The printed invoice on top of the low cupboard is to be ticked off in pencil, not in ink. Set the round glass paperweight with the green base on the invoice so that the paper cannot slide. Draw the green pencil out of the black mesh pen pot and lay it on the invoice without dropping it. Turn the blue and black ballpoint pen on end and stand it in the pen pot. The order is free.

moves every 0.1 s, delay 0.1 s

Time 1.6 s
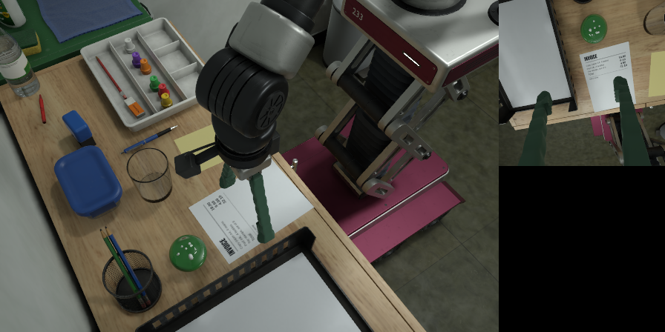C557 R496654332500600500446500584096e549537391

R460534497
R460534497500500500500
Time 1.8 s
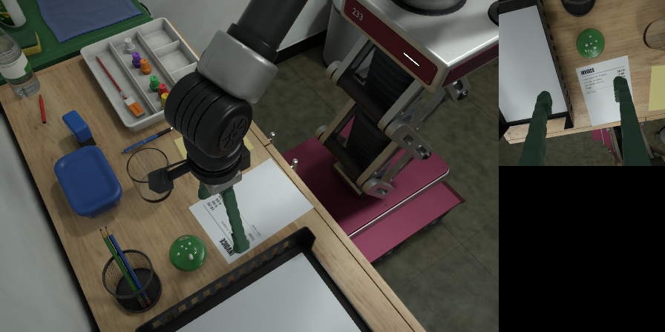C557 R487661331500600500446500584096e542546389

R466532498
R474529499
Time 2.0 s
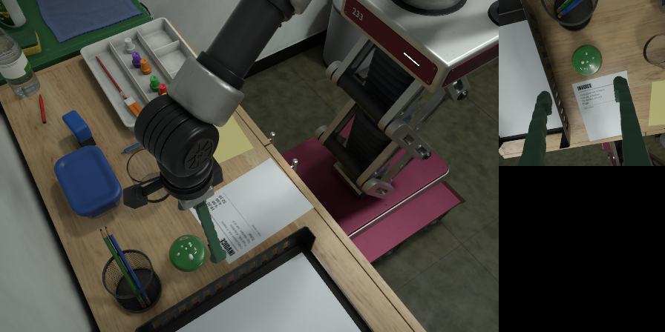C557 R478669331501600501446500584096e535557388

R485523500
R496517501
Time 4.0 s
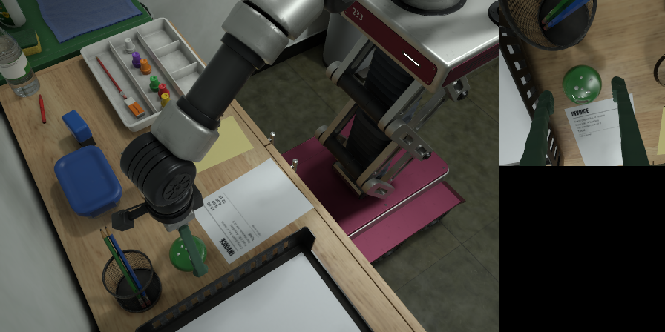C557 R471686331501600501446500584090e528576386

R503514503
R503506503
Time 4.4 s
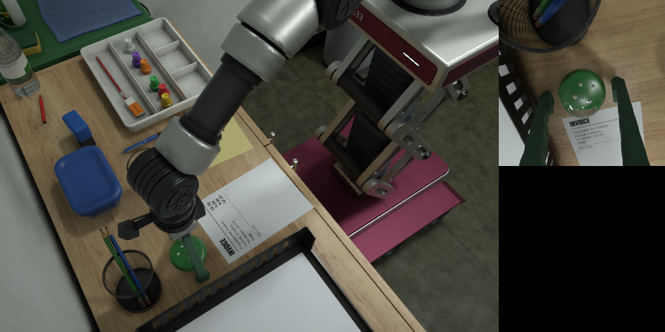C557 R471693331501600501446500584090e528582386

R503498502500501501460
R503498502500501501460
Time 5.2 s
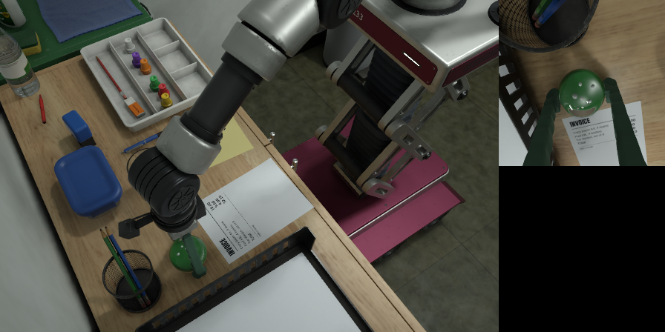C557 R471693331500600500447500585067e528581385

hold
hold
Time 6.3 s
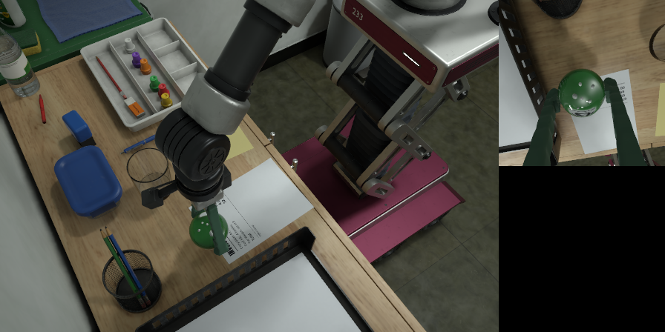C557 R484681338500600500447500585067e535557388

R522510513
R513515508
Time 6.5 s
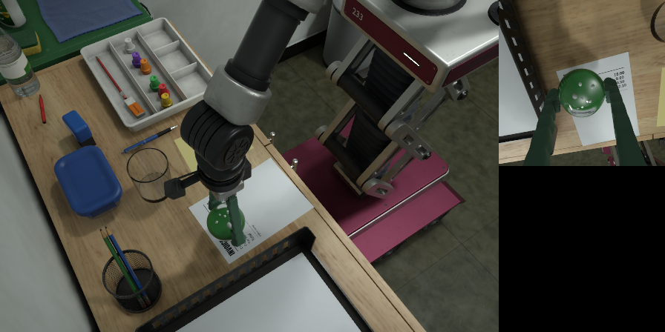C557 R491682342500600500447500585067e537552389

R507519505
R503519502
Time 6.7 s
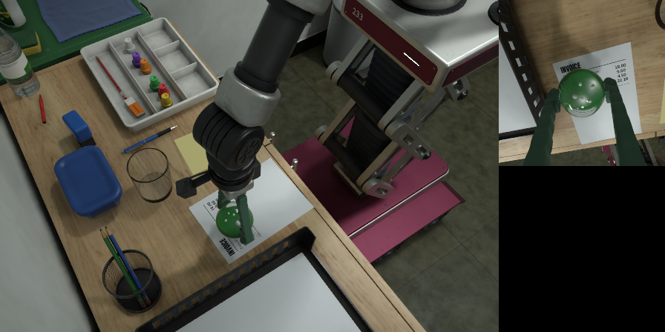C557 R493685344500600500447500585067e538553388

R501515502
R501510501
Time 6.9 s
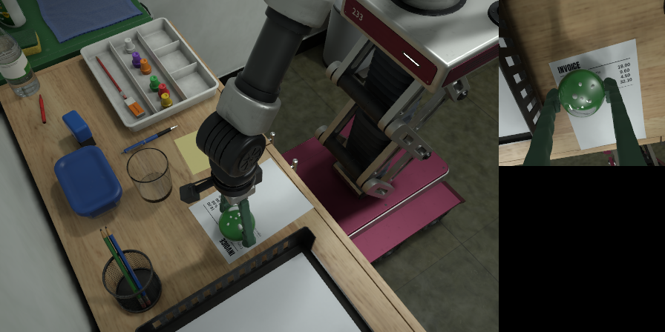C557 R494690344501600500447500585067e537556387

R502505501
hold
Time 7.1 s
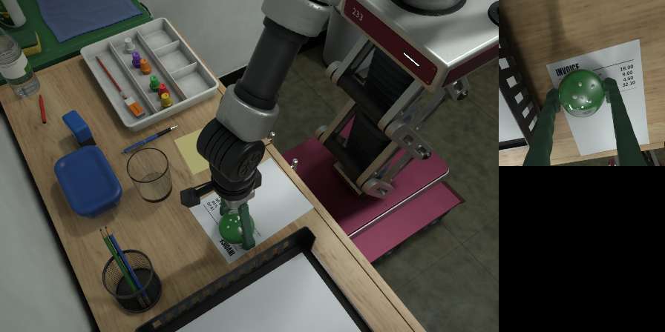C557 R494693344500600500447500585067e536558386

hold
R501498501
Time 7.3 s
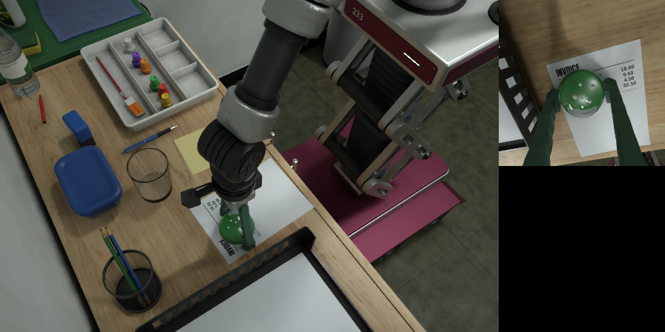C557 R494693344500600500447500585067e536558386

hold
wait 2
R502499502500500500518
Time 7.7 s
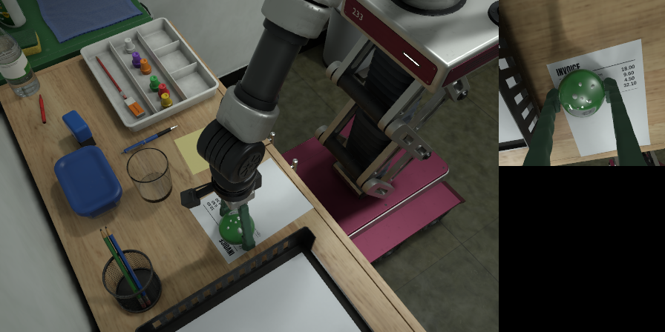C557 R494693344500600500447500585067e536558386

hold
hold
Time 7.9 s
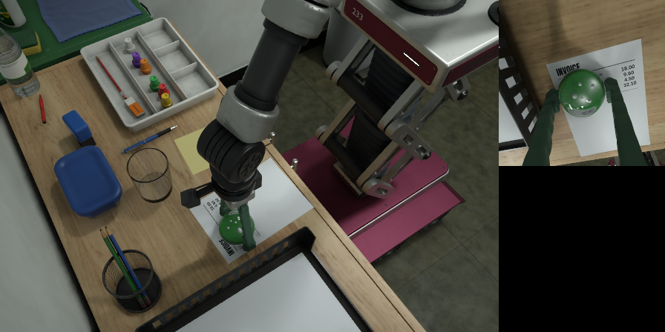C557 R494693344500600500447500585070e536558386

R501499501
hold
R501492501499500500500
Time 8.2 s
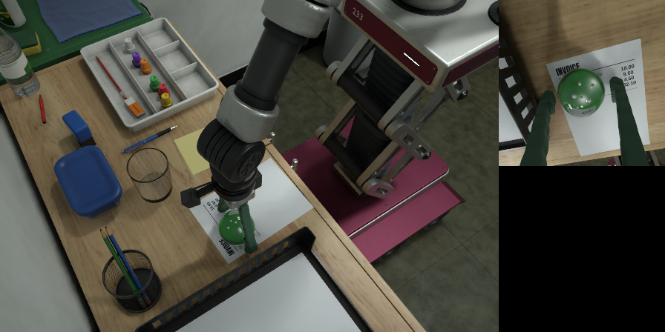C557 R494693344500600500447500585086e536558386

R501483500498500500500
R499469500496501500500
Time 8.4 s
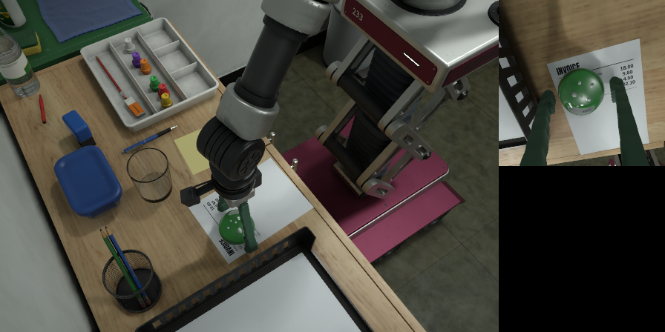C557 R494691344500600499447501585086e536557387

R497460499494501499490
R485459497491502499500
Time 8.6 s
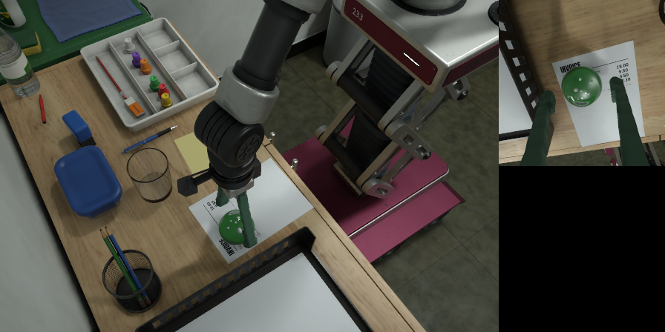C557 R493684344500600496448504585084e536552390

R470464496488503498487
R460471494486504497500
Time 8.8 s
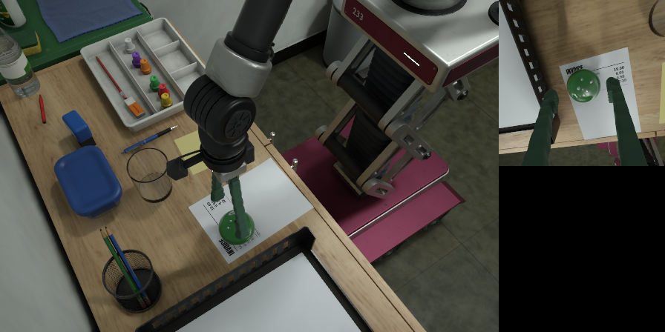C557 R489675343501599488449510585071e535546395

R457477493486504497489
R456478493486504497500
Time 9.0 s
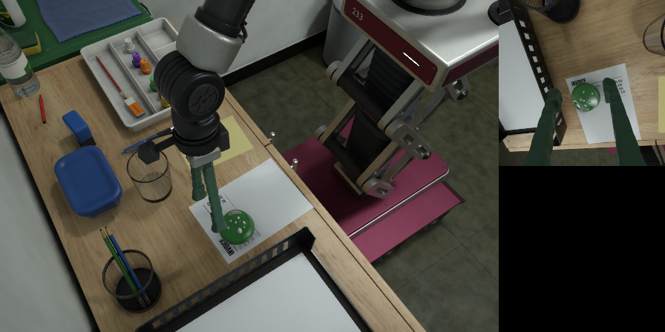C557 R479670341503598479452520585060e529545403

R455478493485504498489
R455478493485504498500
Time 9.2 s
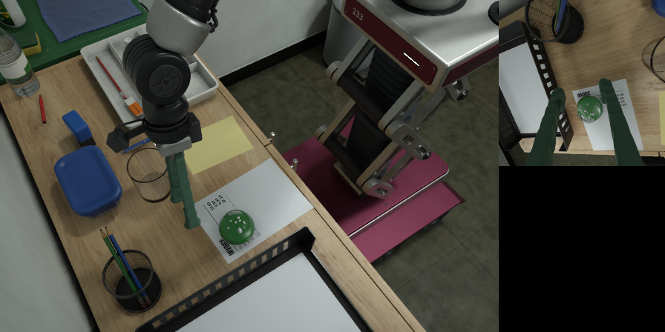C557 R469665339504595469455530584049e522547409

R456478493485504498489
R457478493485504498500
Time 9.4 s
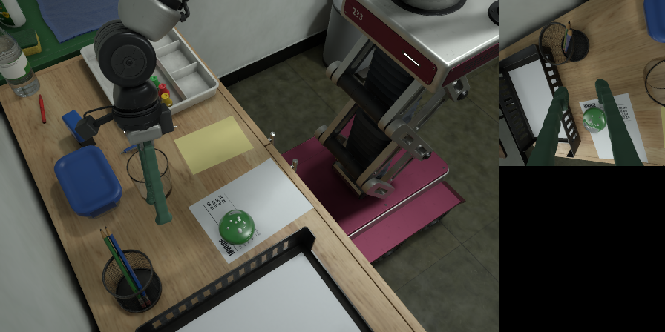C557 R459660338505591459458539582038e517551415

R459479494485504498496
R467487493488503498500
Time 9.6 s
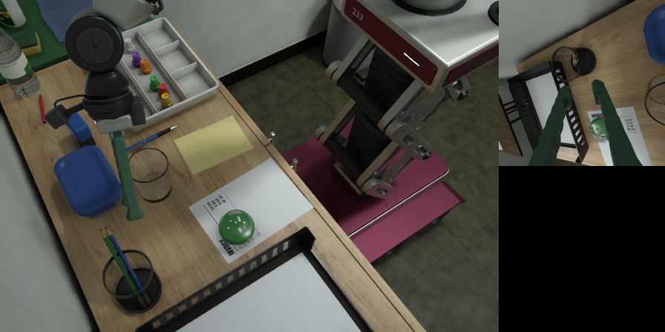C557 R449656336505586450461548578028e511556419

R478497490491502499500
R491505489
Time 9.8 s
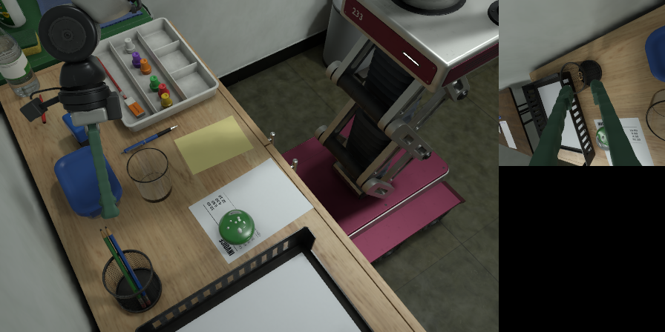C557 R442654334506582443463555575028e508563422

R500507493498501500500
R504505497
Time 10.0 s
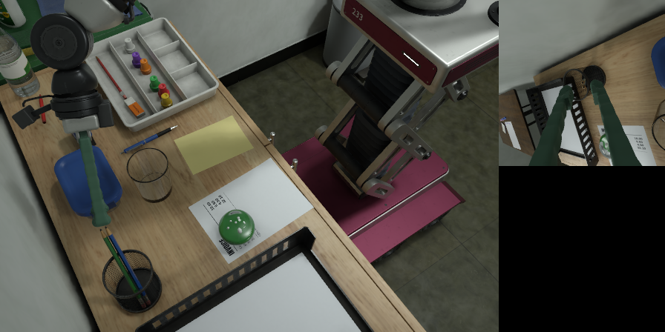C557 R440656331506581441464557574028e506569421

hold
hold
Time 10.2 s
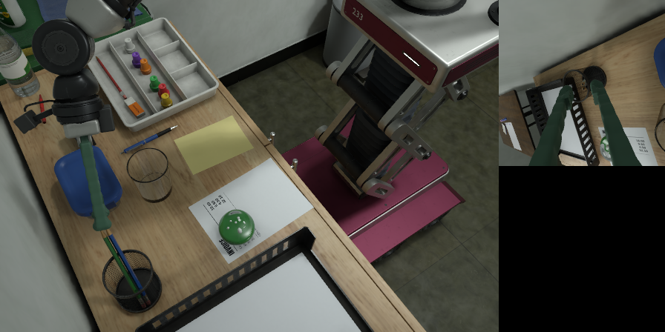C557 R440657331506580441464557574028e506570420

hold
R504505497
R506513492
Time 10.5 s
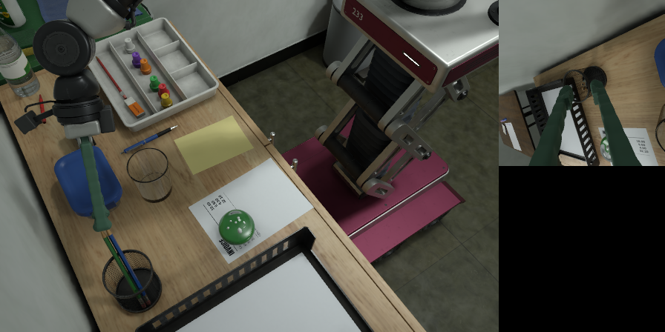C557 R440657331506580441464557574028e506570420

R508517490500499500500
R508515493
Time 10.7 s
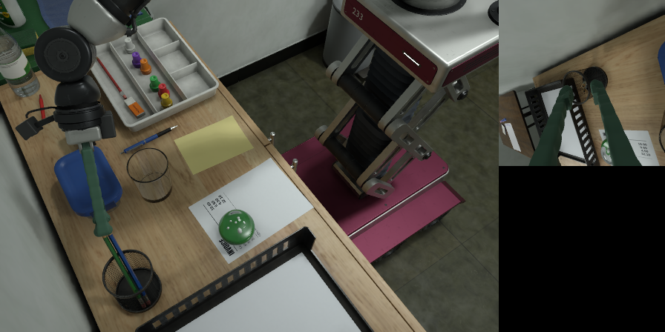C557 R441660329506580441464557574028e506573418

R508513495500500499500
R507510496
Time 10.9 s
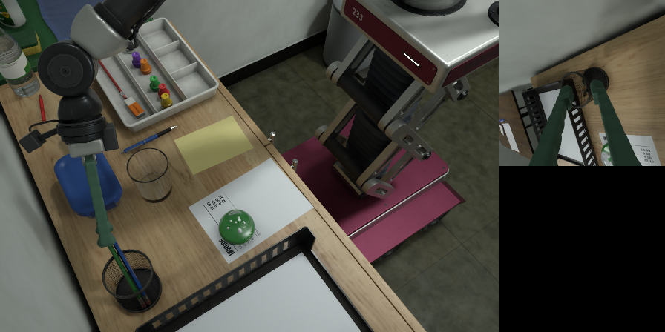C557 R442663326506581441463557574028e506577416

R509508499
hold
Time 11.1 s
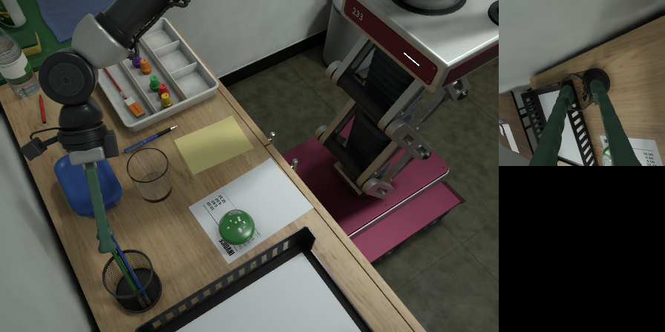C557 R441666324507581441464557574028e506581414

hold
hold
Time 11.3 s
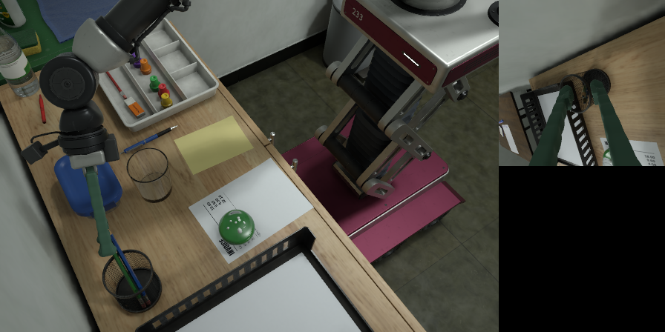C557 R441666324506580441464557574028e506581414

R510503504500500499472
hold
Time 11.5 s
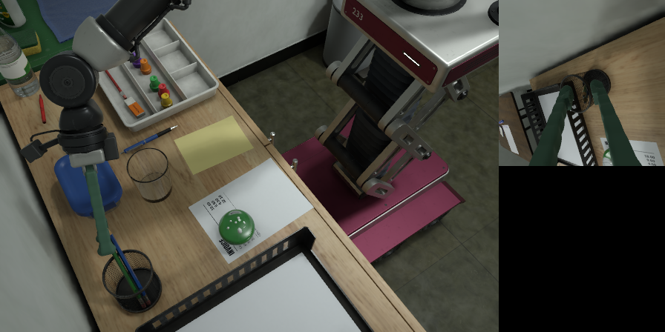C557 R441665324506580441464557574028e506581414

hold
R510503504
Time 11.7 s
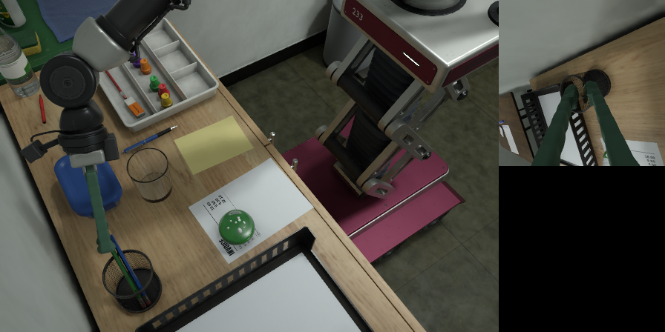C557 R441666324506580441464557574006e506581415

hold
hold
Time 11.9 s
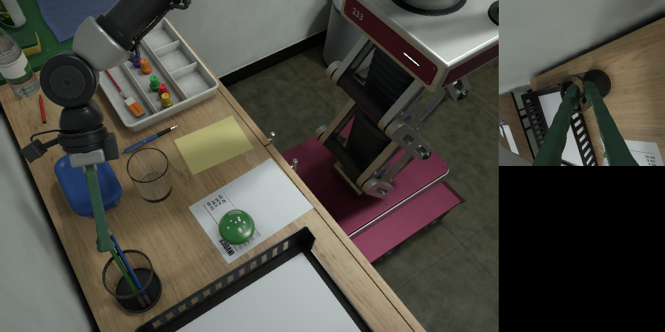C557 R441665324506580441464557574005e506581415

hold
R507494508
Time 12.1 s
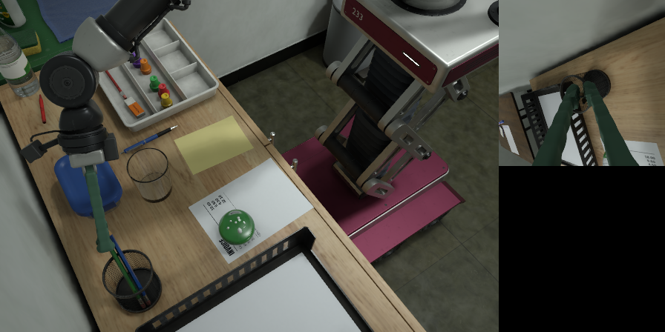C557 R441666324506580441464557574005e506581414

R503486513
R503479516
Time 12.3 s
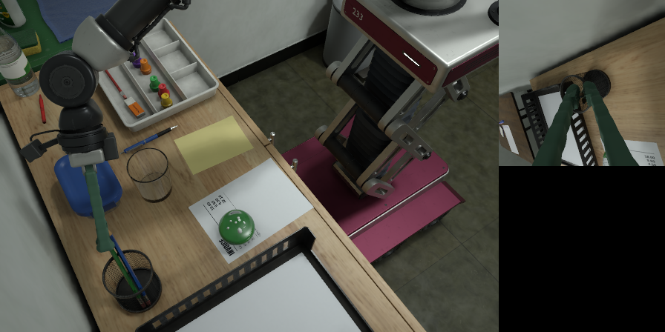C557 R440664324505580440464557574005e506580415

R505475515
R510467513
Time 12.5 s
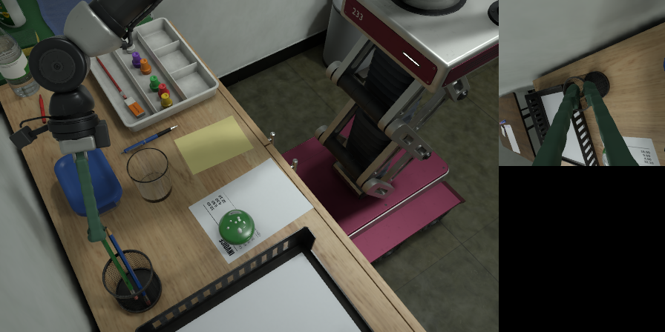C557 R438660326505580441464557574005e506578416

R513458510501500499500
R518461511502501501500
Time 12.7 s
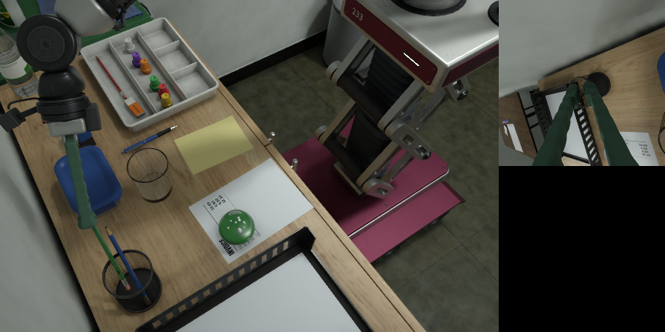C557 R436653328505580440464557574005e506572418

R522467513503502503500
R524480514504504504500
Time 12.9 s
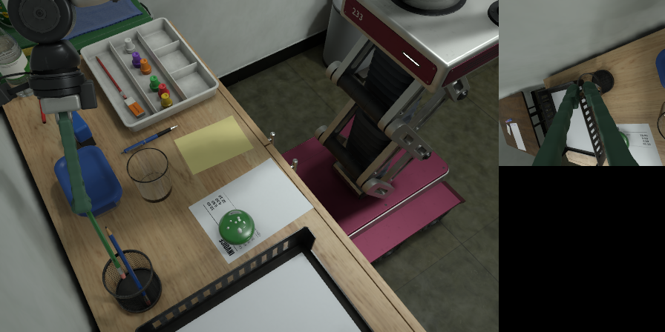C557 R437642330504580440464557574005e509562420

R524493515506506507500
R524504515507508509500
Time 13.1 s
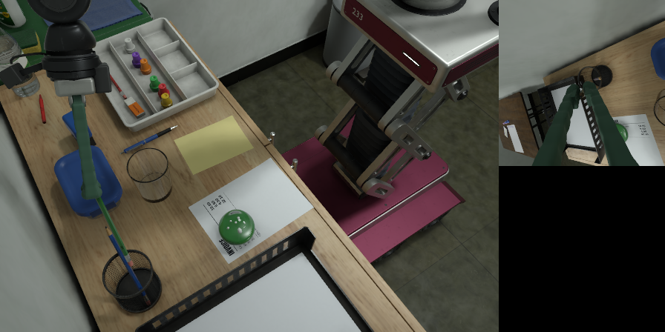C557 R442637333500582442464554576005e513550423

R527510517509509511500
R529512520510509512500
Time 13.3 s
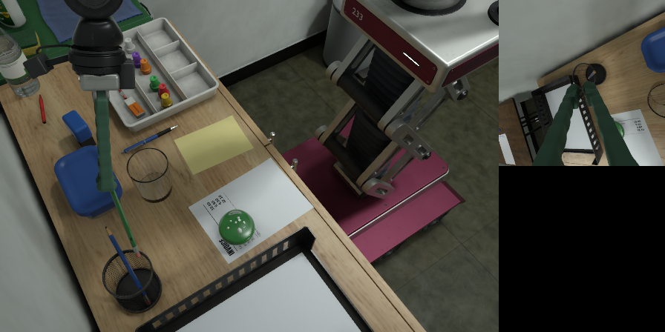C557 R447636336492584446465548580005e519540424

R531513521510510512500
R531513521510510512500
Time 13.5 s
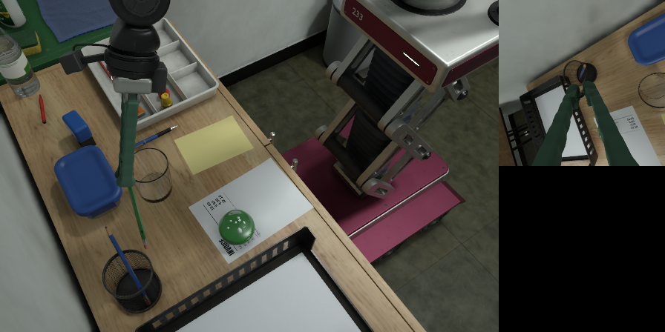C557 R454640341478586454467537587005e527532421

R531514522510510512500
R530514521510510512500
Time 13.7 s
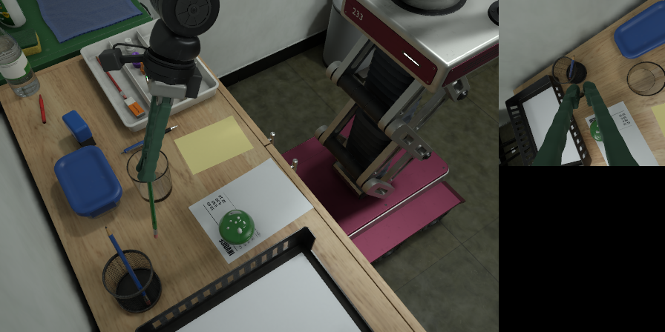C557 R461643345467587462471529591005e536526416

R529513521510510512500
R528511519510510512500
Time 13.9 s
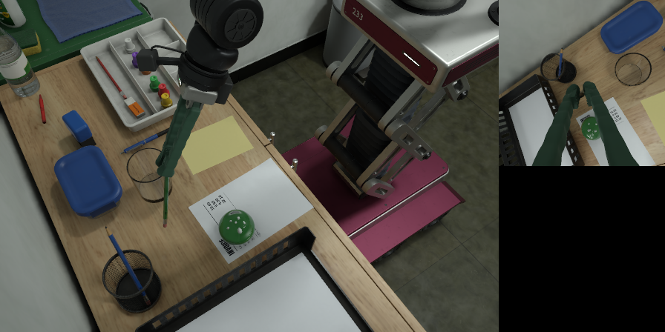C557 R465645349460586468474523594005e547524407

R528512519510510512500
R529513519510510512500
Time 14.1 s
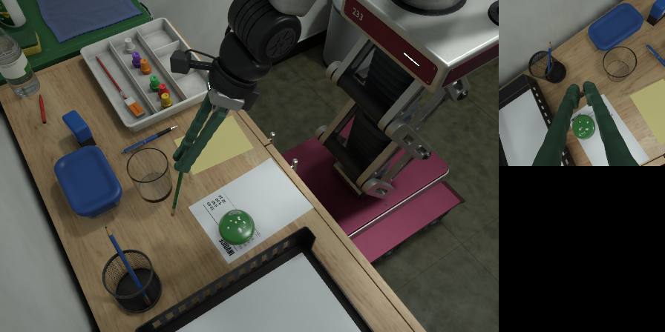C557 R473649354449583478480513597005e560525397

R529515515508508510500
R528520510505505506500
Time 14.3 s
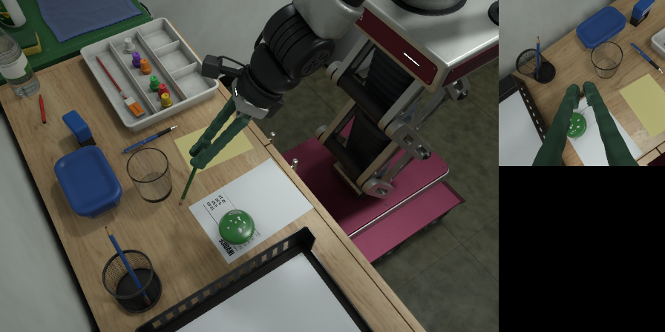C557 R479652358441580488486505599005e574530385

R528524507503503503500
R528521504501501501500
